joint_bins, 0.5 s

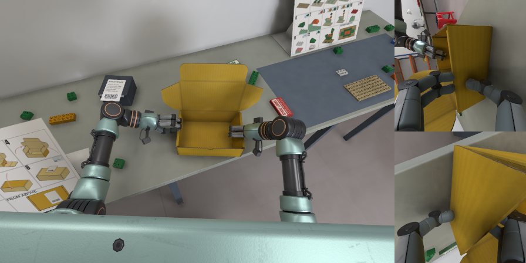R joints -2 1 106 27 -79 -95, 496 -141 24, 40 43 -81, -19 90 39, 21, tips 0 -18 128, 12 22 129, -12 18 130. L joints 10 8 83 72 -88 -95, 487 80 62, 8 -90 -44, 12 44 -89, 17, tips 0 18 129, 12 -17 130, -12 -16 131. Torso joints 678. Base. Head 2 60. Camera 116 1 683, 50 2 -87, 3 -100 0

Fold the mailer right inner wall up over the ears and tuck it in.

129 155 112 195 144 111 12 128 128 128 128 128 128 128 127 127 128 128 128 128 128 128 3 128 126 128 128 128 128 128 128 128 128 128 128 128 128 128
